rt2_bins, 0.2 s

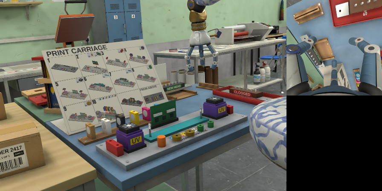R 628 -175 121, 1 -10 -100, -67 74 -8, 91, tips 0 -59 147, 44 25 147, -44 26 146. Base. Camera -181 703 304, 80 -55 -24, -59 -81 -8

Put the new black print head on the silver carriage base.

0 157 148 128 128 120 181 94 128 130 128 128 128 128 128 128 128 128 128 128
